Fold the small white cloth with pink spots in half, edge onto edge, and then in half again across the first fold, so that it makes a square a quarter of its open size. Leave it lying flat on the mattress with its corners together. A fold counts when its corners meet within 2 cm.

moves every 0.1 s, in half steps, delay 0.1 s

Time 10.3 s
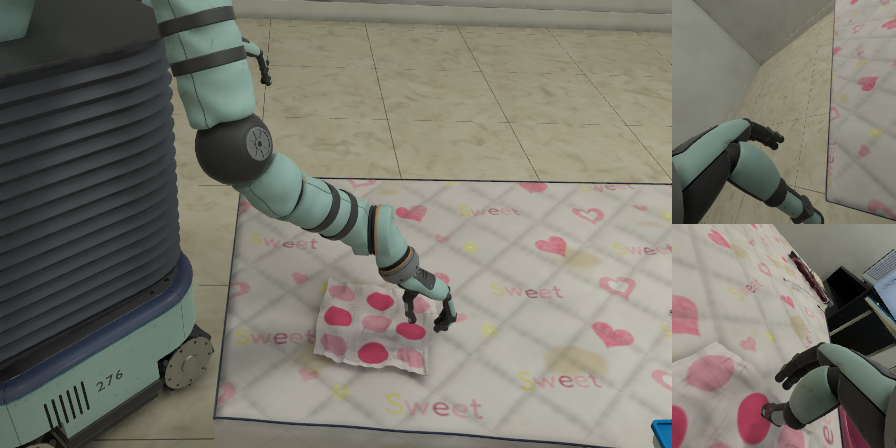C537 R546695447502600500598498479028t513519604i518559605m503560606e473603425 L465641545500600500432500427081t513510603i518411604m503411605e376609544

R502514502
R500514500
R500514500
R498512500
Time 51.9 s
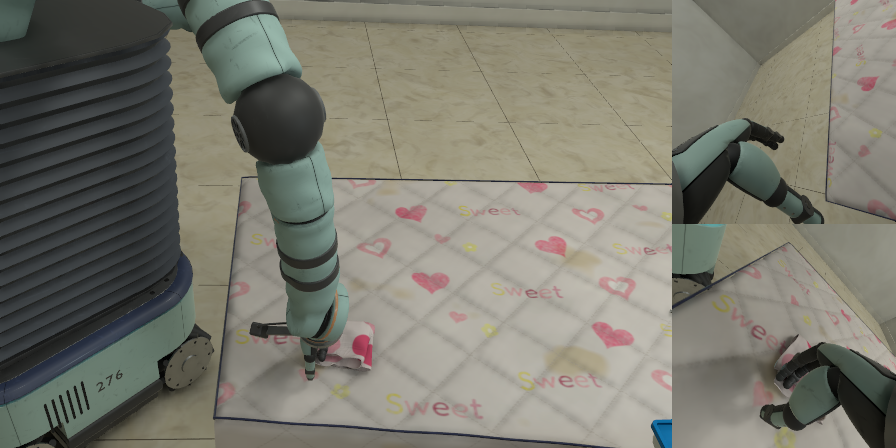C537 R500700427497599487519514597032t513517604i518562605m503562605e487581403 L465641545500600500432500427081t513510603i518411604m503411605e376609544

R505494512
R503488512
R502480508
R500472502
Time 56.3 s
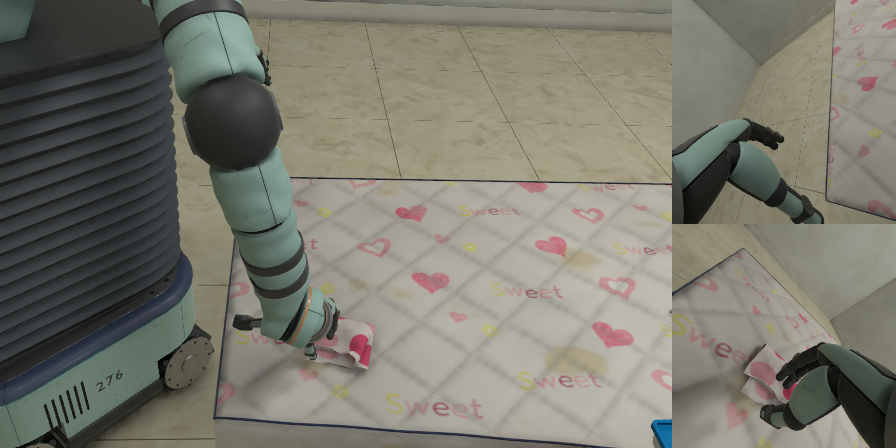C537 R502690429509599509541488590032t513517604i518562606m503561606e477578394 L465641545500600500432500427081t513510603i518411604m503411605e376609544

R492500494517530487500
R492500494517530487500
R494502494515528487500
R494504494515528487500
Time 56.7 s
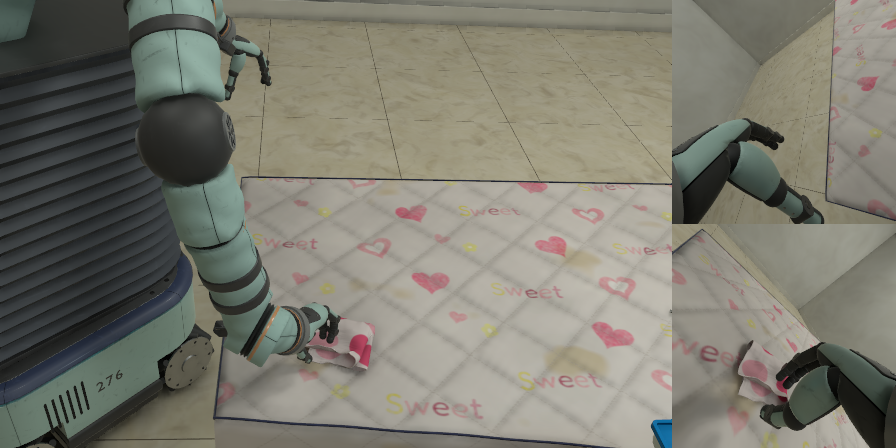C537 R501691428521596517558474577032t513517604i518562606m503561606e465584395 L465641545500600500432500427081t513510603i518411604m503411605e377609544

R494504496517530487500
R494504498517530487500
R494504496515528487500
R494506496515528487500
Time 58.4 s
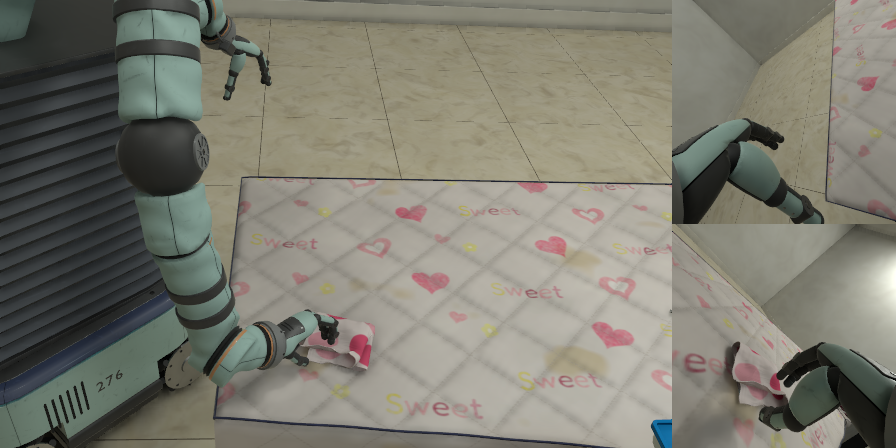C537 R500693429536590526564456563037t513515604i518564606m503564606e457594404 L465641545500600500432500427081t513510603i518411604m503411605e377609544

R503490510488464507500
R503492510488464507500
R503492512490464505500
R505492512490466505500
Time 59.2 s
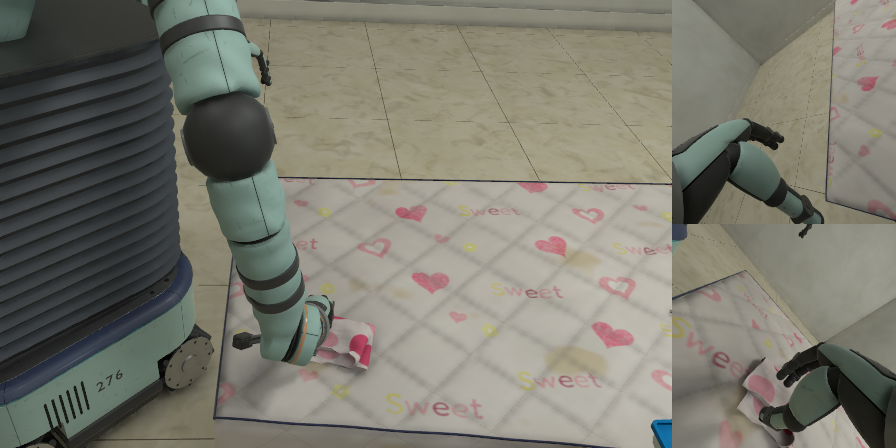C537 R501692434513597522524475594037t513515604i518564606m503564606e475585399 L465641545500600500432500427081t513510603i518411604m503411605e377609544

R503496512488466505500
R503498512488466505500
R503500514488464507500
R503502512488466507500
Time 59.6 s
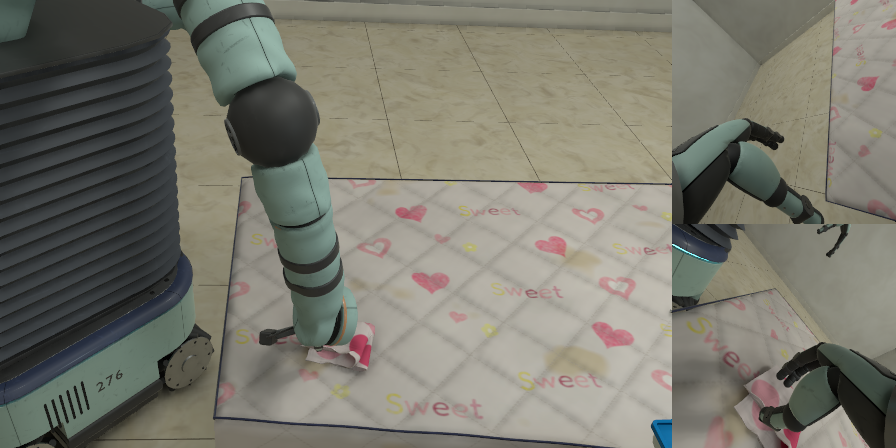C537 R502692436504599515499485599037t513515604i518564606m503564606e485582402 L465641545500600500432500427081t513510603i518411604m503411605e376609544

R504510508492474506500
R502518506496484504500
R500522504498492502500
R498522502
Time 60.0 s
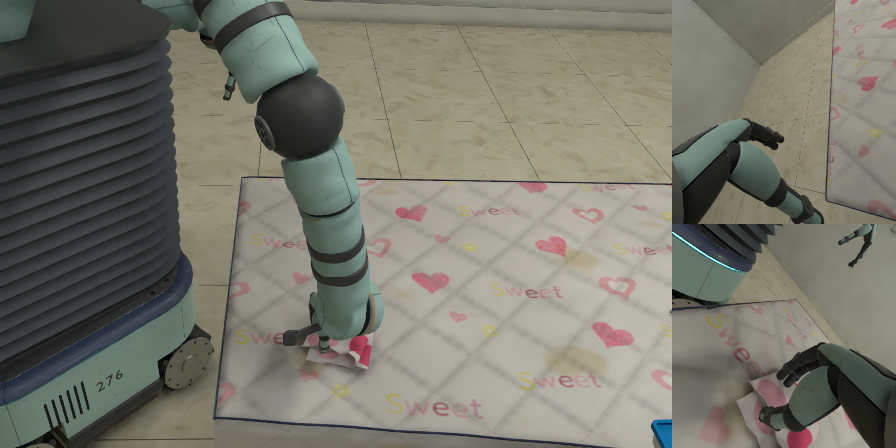C537 R502696438498599510482490598037t513515604i518564606m503564606e492584409 L465641545500600500432500427081t513510603i518411604m503411605e376609544

R500522500
R500522500502500500500
hold
R498502502
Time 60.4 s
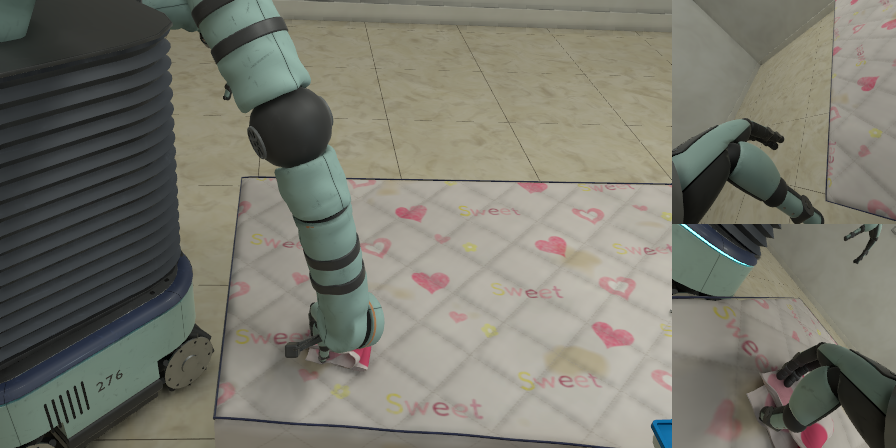C537 R502700438498599510482489598036t513515604i518564606m503564606e490591416 L465641545500600500432500427081t513510603i518411604m503411605e376609544

hold
Rt500498501
Rt500502501i500496500m500496500
R498502500t500507501i500491500m500491500
R498502496504500500500t500503499i500496499m500497499
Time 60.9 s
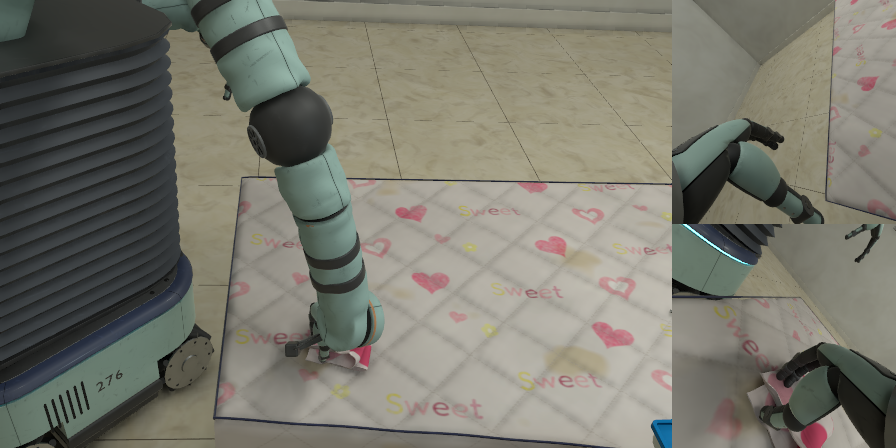C537 R502701438498600510482490598033t513516604i518562606m503563606e490590416 L465641545500600500432500427081t513510603i518411604m503411605e377609544

R498502496506500500500t501515497i500491498m500495498
R498502498506500500500t502524492i500485495m500492497
R498502500506500500500t502526491i499484495m500491497
R498498496t502519493m500493498
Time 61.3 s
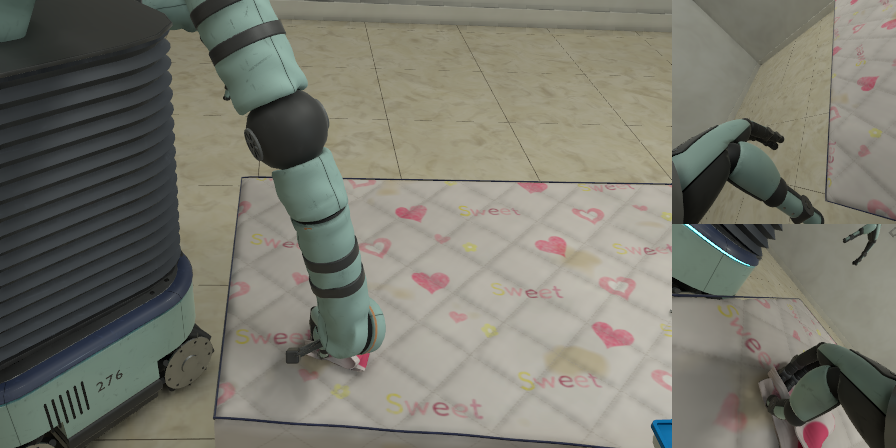C537 R503701437497599512482487598006t514533601i518549603m503554604e489592417 L465641545500600500432500427081t513510603i518411604m503411605e377609544

R498496494504500500500i499491497m500494499
R500496494t502512496i500490497
R500496496m500495499
Rt501510496m500496499
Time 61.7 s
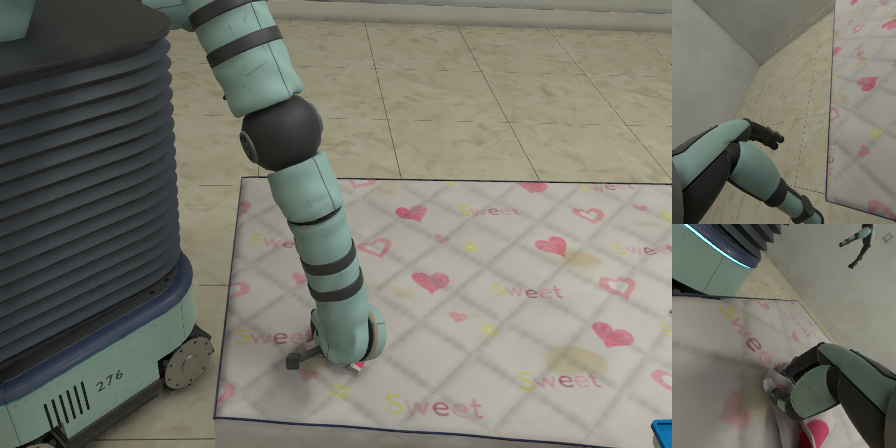C537 R503701436497599515482485597000t514537601i517549603m503550603e487595420 L465641545500600500432500427081t513510603i518411604m503411605e376609544

R498498498t500505498i500492498m500497500
R498496498t500502500i500494499m500498500
R498486496t499499501i500496500m500499501
R498474496496500498500t499498502i500497500
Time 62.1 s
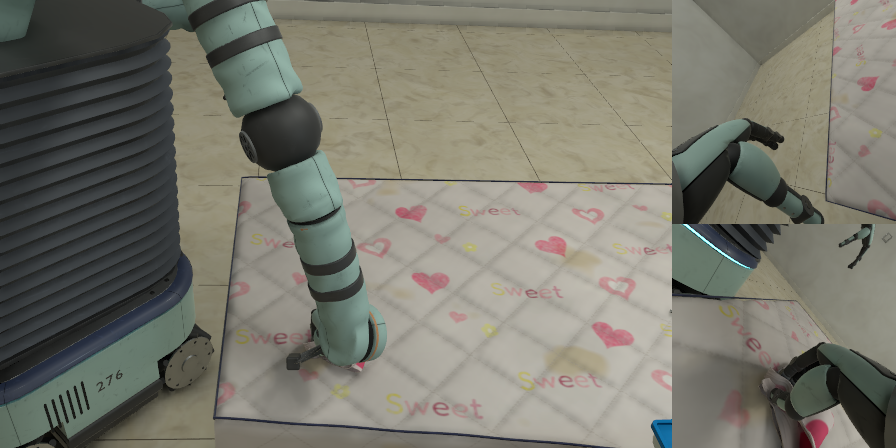C537 R503701435497599515482485597001t514536602i518549604m503549604e487595420 L465641545500600500432500427081t513510603i518411604m503411605e376609544

R498464498494500498500t499498501i500498500
R498462498494502500500t500498501i500499500
R502468498492514500500
R504472496490524499500t500498500
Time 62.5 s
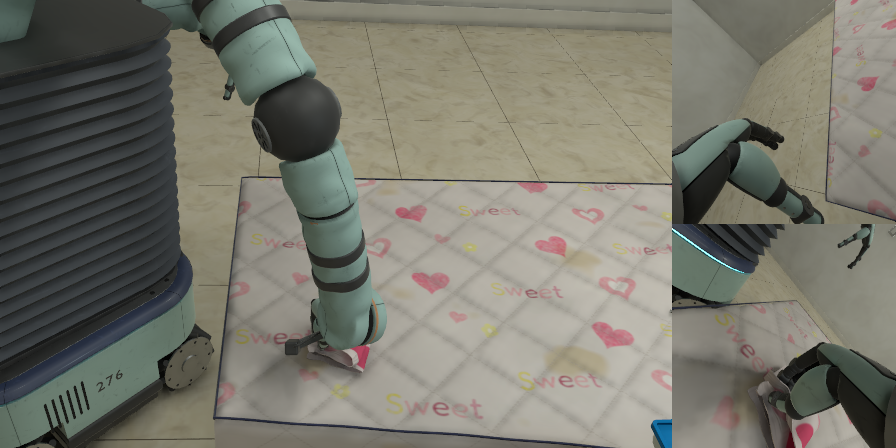C537 R503695435498599510484490598003t513533603i518547605m503549605e491585409 L465641545500600500432500427081t513510603i518411604m503411605e376609544

R506476494488530499500
R508482492488534499500t500498500i500501500
R508484492488536499500t500499501
R506484494490532501500t500499501
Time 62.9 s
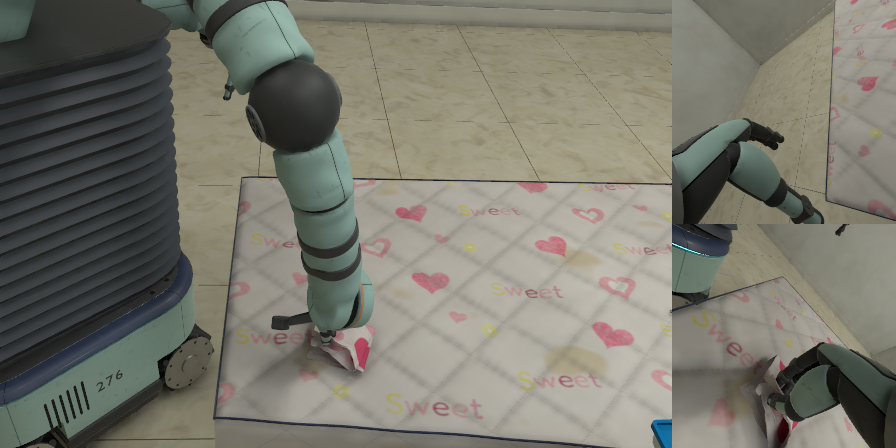C537 R505691433500600501508499600005t513531603i518547605m503549605e491577401 L465641545500600500432500427081t513510603i518411604m503411605e376609544

R504488496494520500500
Rt500496501i500505501m500504501
hold
R498498500500500500500t500496500
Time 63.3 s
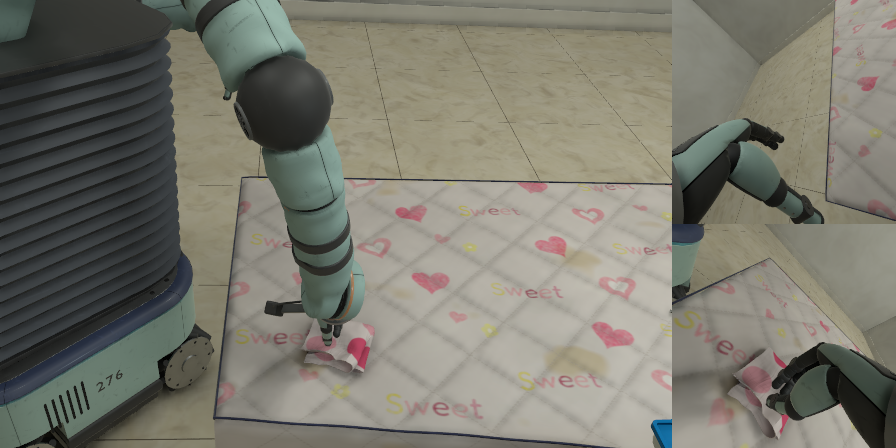C537 R506689432499600497520503598009t513529604i518550605m503550605e488575398 L465641545500600500432500427081t513510603i518411604m503411605e376609544

Ri500501500
R498496502498500500500t500498500i500501500m500502500
R495496516492500502500t500493500i500506500m500507500
R494498530486500503500t500488500i500512500m500512500
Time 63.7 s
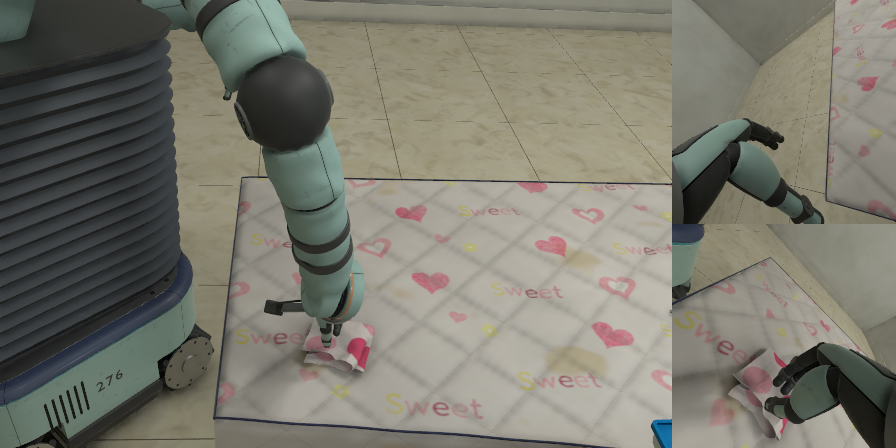C537 R505689433499600495520505598015t513526604i518553606m503553605e488575398 L465641545500600500432500427081t513510603i518411604m503411605e376609544

R492498536482500503500t500484500i500516500m500515500
R492496538480500503500t500487500i500513500m500512500
R492496538480500505500
R492496538482500505500
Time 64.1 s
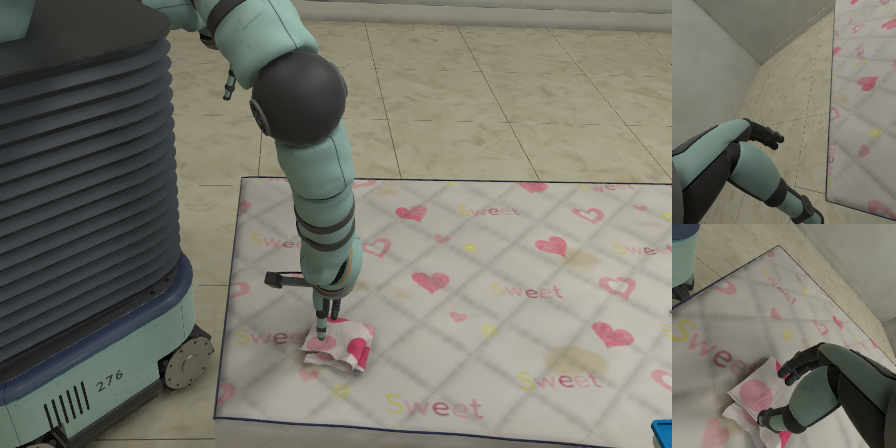C537 R504690440496598481520519596046t513510605i518569606m503568605e492574400 L465641545500600500432500427081t513510603i518411604m503411605e376609544

R492496538482500503500
R492498536482500503500
R494506528486500503500e518514531
R499514518490500501500e510518529
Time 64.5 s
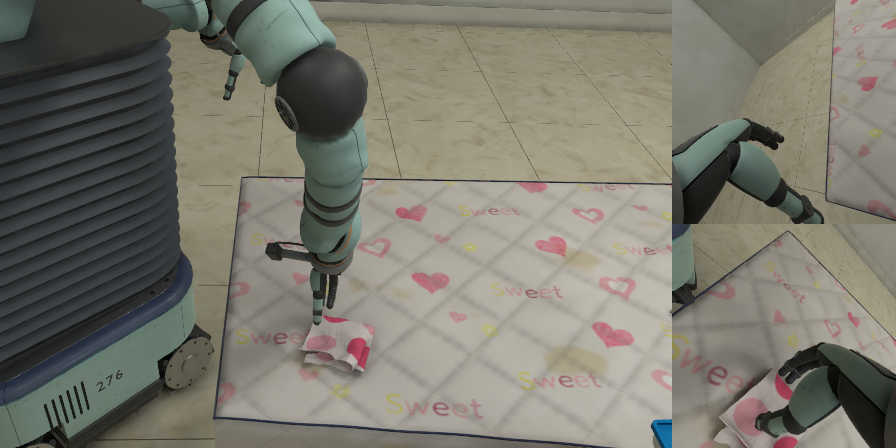C537 R502690447493595468519532593050t513508605i518570606m503570605e498575405 L465641545500600500432500427081t513510603i518411604m503411605e376609544

R499516510494500502500e507518526
R500514504496500502500
R498512498
R497508490498500500500
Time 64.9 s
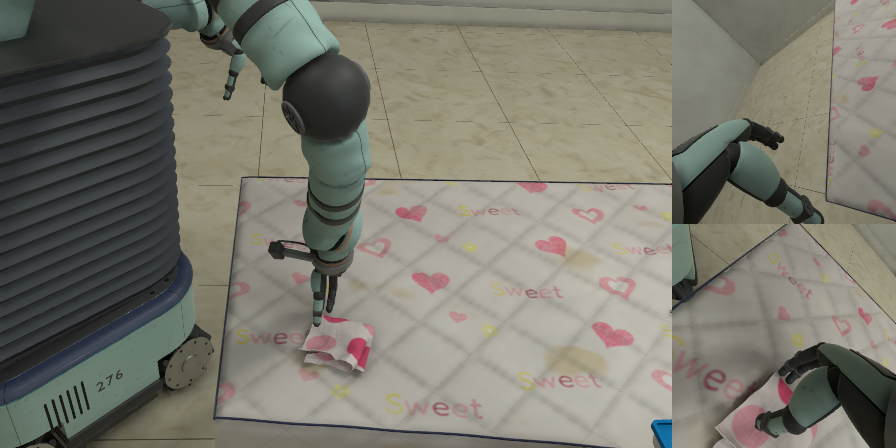C537 R502694449492593464519537591050t513508605i518571606m503570605e499579410 L465641545500600500432500427081t513510603i518411604m503411605e376609544

R497504490
R498504494
R500506500
R500506506
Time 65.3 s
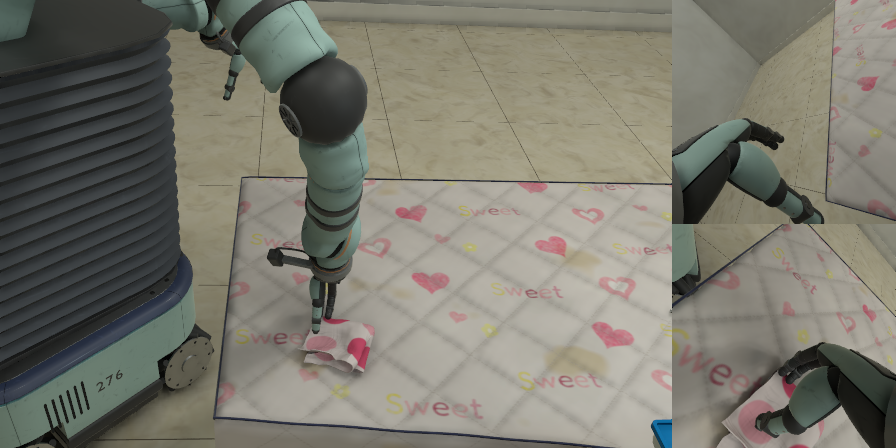C537 R502696447492593463519538591050t513508605i518571606m503570605e498580411 L465641545500600500432500427081t513510603i518411604m503411605e376609544

R500508506
R498506502
R498494500
R500482500
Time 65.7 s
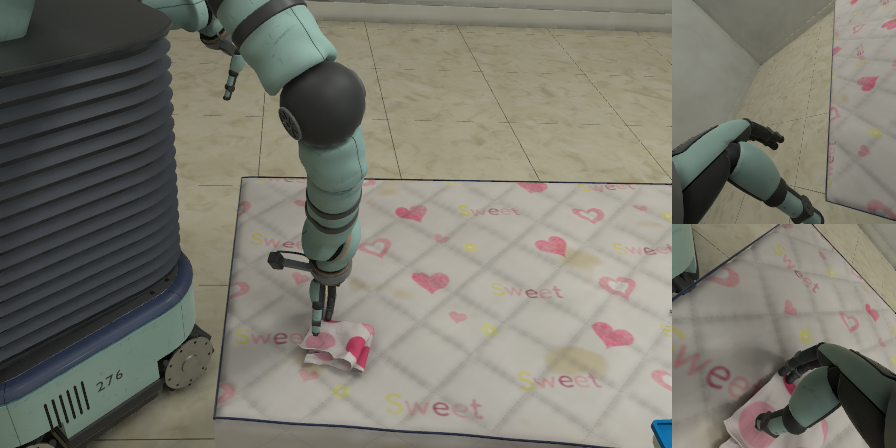C537 R502698448492593463519537591050t513508605i518570606m503570605e498582413 L465641545500600500432500427081t513510603i518411604m503411605e376609544

R500472498
R498466496
R499466488506500498500
R499472476516500497500
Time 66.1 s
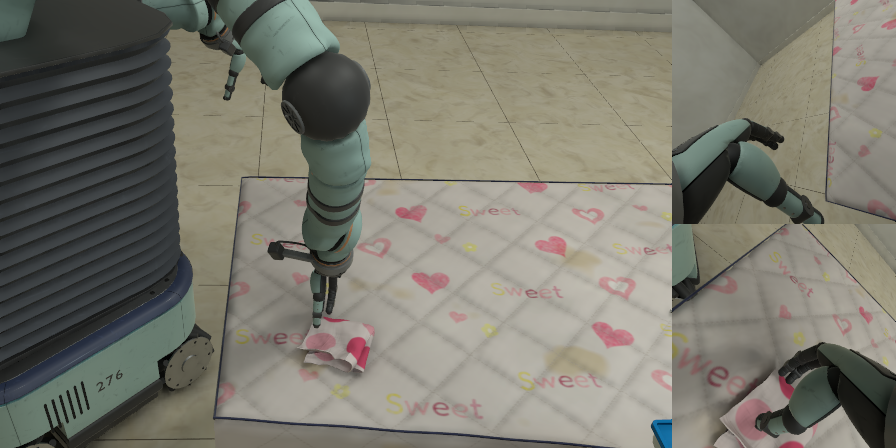C537 R502692448492593464519537591050t513508605i518571606m503570605e499578410 L465641545500600500432500427081t513510603i518411604m503411605e376609544

R500484458526500495500
R501492446532500494500
R501494438536500492500
R501492440534500492500
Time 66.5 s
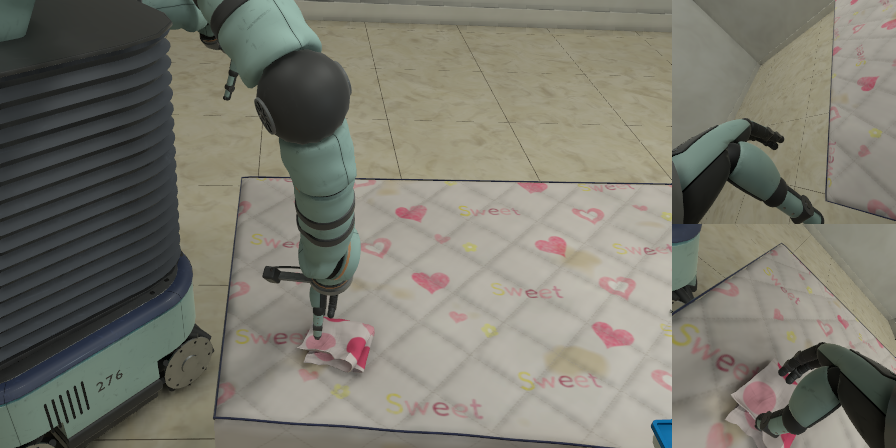C537 R503690439496599484520517597050t513508605i518571606m503570605e493574401 L465641545500600500432500427081t513510603i518411604m503411605e376609544

R500494464520500495500
R499496488508500496500
hold
hold
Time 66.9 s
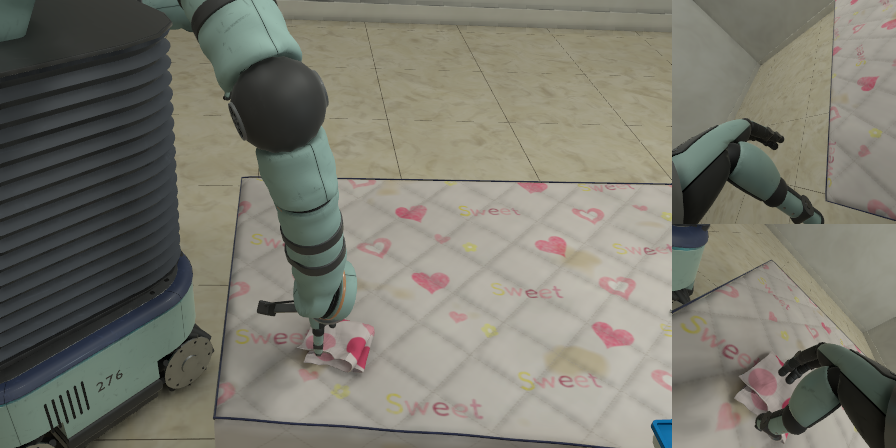C537 R503689432499600497520503598050t513508605i518571606m503570605e487575397 L465641545500600500432500427081t513510603i518411604m503411605e376609544

R496498500504512496500t500503500i500498500m500497500
R494498496511526491500t500504500m500499500
R494498492513532487500t501512499i500493499m501496499
R494498492513532487500t500502500i500497500m500498500
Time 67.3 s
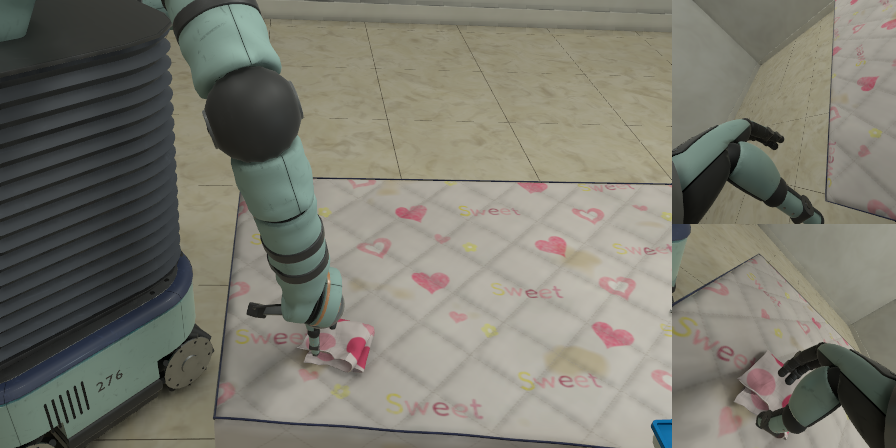C537 R502690432503600502532497595046t513511605i518569606m503569605e481576395 L465641545500600500432500427081t513510603i518411604m503411605e376609544

R494500492513530487500t500509499i500494499m500495499
R494500492513530487500t499496500i500501500m500500501
R492500494513530487500m500501500
R492500494513530487500
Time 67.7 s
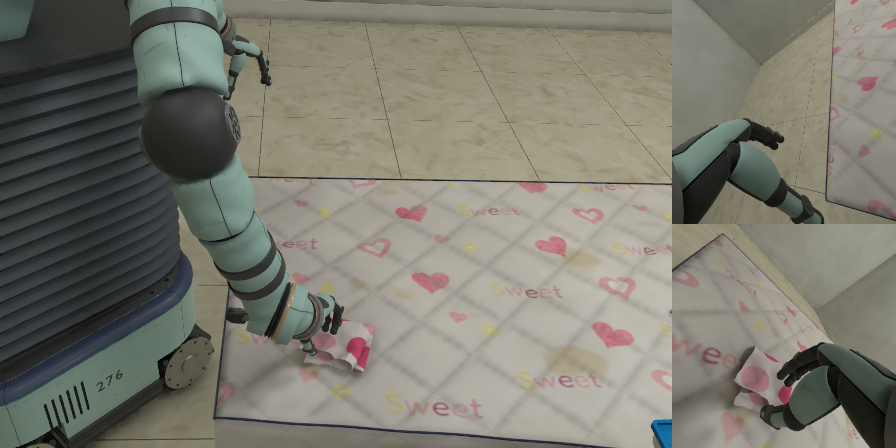C537 R502690430514599509552485584037t513516604i518565605m503566605e466581393 L465641545500600500432500427081t513510603i518411604m503411605e376609544

R494502494513532487500t500498500
R494502492513532489500
R494502494513530489500
R494502496513530487500
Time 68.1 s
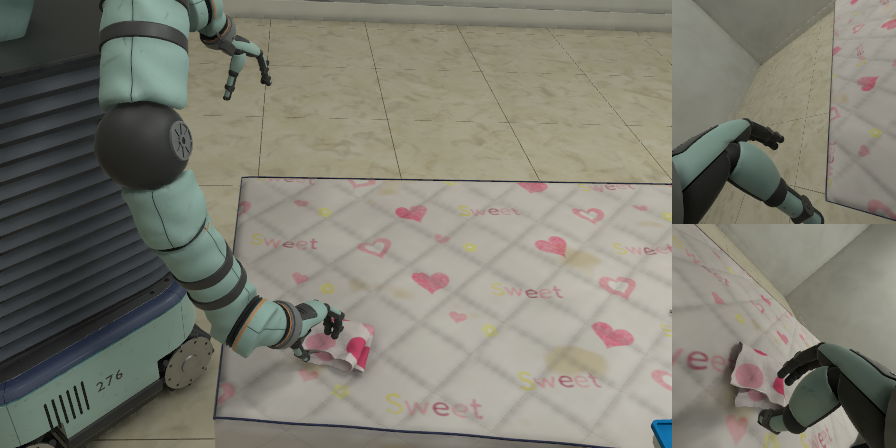C537 R501691429525596515568472567042t512512604i518566605m503567605e454587396 L465641545500600500432500427081t513510603i518411604m503411605e376609544

R494502496513530487500
R494504496513530487500
R494504496513532487500
R494504496513532489500
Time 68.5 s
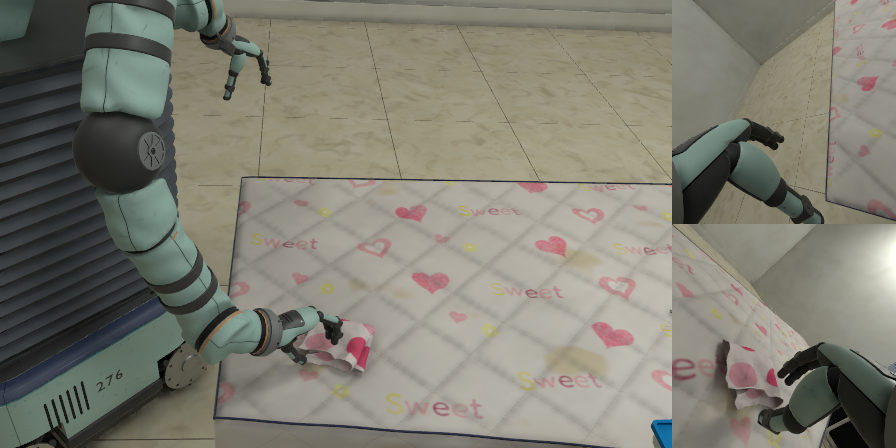C537 R500692428538591517578459547042t512512604i518566605m503567605e446592402 L465641545500600500432500427081t513510603i518411604m503411605e377609544

R494504496511530489500
R496504498511528489500
R496502498506518492500
hold
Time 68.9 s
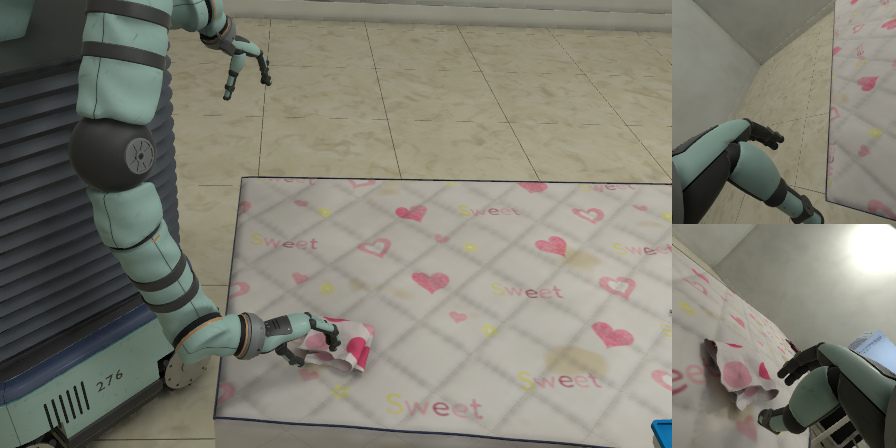C537 R500693427548586515582449525042t512512604i518566605m503567605e442597410 L465641545500600500432500427081t513510603i518411604m503411605e377609544

hold
R500496500
R502496500500502502500
R508496506497506514500
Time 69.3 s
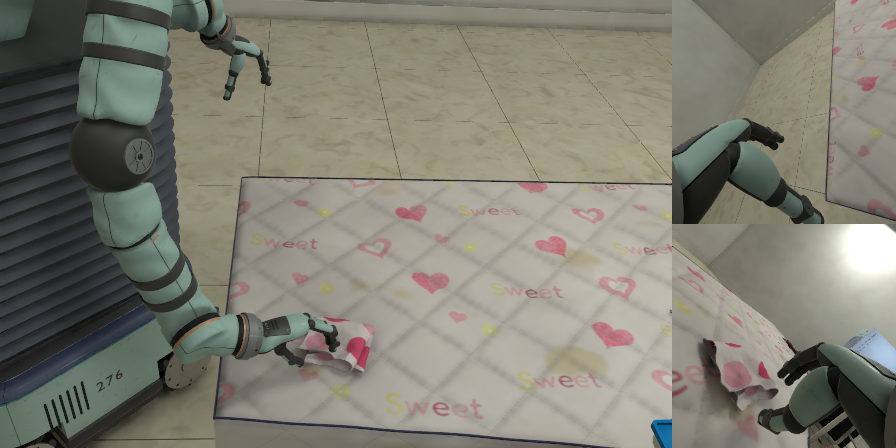C537 R500693427549586514583449524042t512512604i518566605m503567605e441598412 L465641545500600500432500427081t513510603i518411604m503411605e377609544

R513494513495512526500
R515492515494516530500
R517492515494516532500
R519494517494514532500
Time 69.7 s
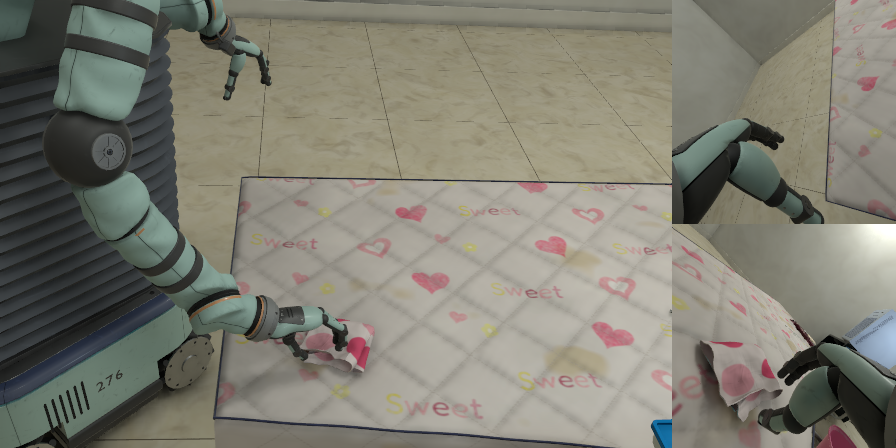C537 R502693429533594507593466517042t512512604i518566605m503567605e435596410 L465641545500600500432500427081t513510603i518411604m503411605e377609544

R517496515494514530500
R508506508495510524500
R500518504497504516500
R500524502498502508500
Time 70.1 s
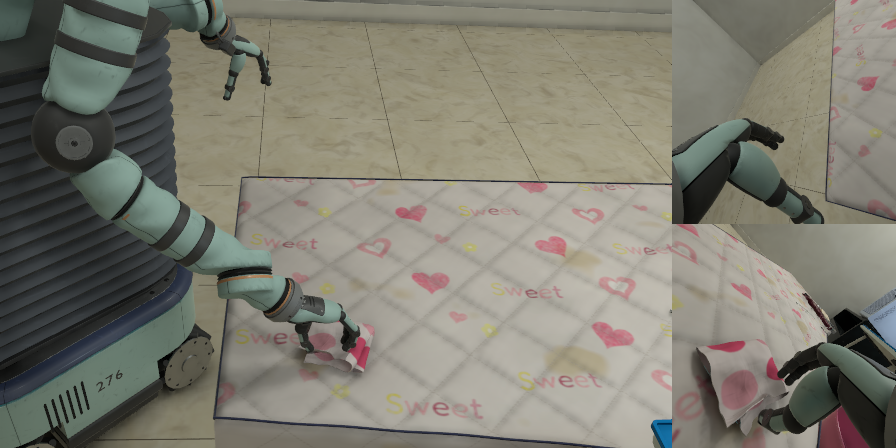C537 R505694432514599502599486510042t512512604i518566605m503567605e427600423 L465641545500600500432500427081t513510603i518411604m503411605e377609544

R502522500498502504500
R500522500500502504500
R500520500500500504500
R500512500
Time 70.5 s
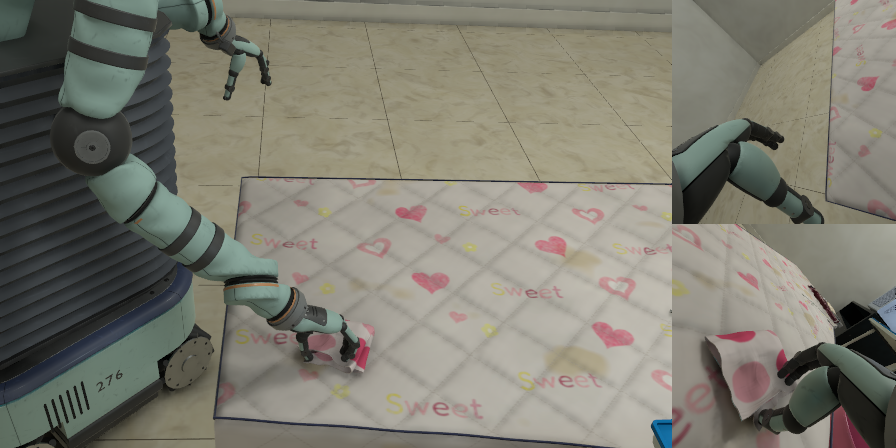C537 R505700432509600501599490509042t512512604i518566605m503567605e431602426 L465641545500600500432500427081t513510603i518411604m503411605e377609544

hold
hold
hold
Rt500500501
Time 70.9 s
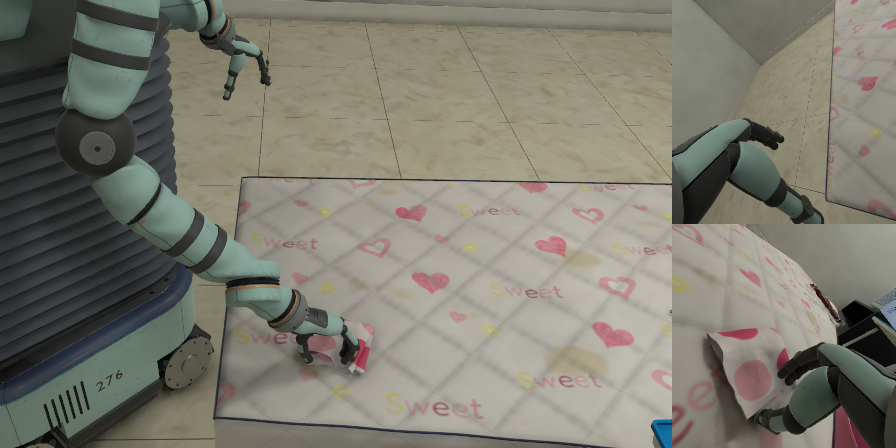C537 R505701432508600501599492509042t513512604i518566605m503567605e432603426 L465641545500600500432500427081t513510603i518411604m503411605e376609544

hold
hold
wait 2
Re507500490
hold
